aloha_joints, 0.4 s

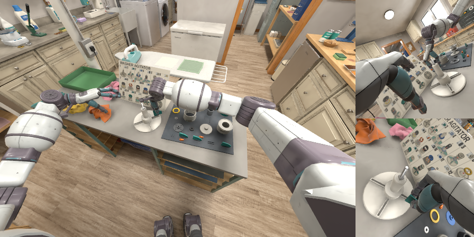R joints 75 22 -77 93 42 -75 51, 700 76 86, -17 -7 -98, 93 30 -18, 0, tips 22 47 153, 34 66 155, 9 66 154. L joints 40 46 -14 79 117 -69 -75, 717 346 175, 22 -55 -80, -31 74 -59, 119, tips 21 14 152, 30 -130 154, 6 -130 154. Torso joints 533. Base. Head -6 52. Camera 148 -8 702, 61 -7 -79, -11 -99 0
[0.698, 0.799, -0.249, 1.378, 2.040, -1.208, -1.308, 1.00, 0.021, 0.014, 0.152, 0.030, -0.130, 0.154, 0.006, -0.130, 0.154, 1.312, 0.386, -1.346, 1.617, 0.737, -1.312, 0.891, 0.00, 0.022, 0.047, 0.153, 0.034, 0.066, 0.155, 0.009, 0.066, 0.154, 0.533, 0.000, 0.000, 0.000, -0.109, 0.913]

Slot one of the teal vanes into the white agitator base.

[0.697, 0.799, -0.247, 1.378, 2.041, -1.208, -1.308, 1.00, 0.021, 0.014, 0.152, 0.030, -0.130, 0.154, 0.006, -0.130, 0.154, 1.304, 0.340, -1.355, 1.528, 0.744, -1.252, 0.828, 0.00, 0.024, 0.067, 0.144, 0.031, 0.055, 0.150, 0.008, 0.055, 0.149, 0.532, 0.000, 0.000, 0.000, -0.109, 0.913]
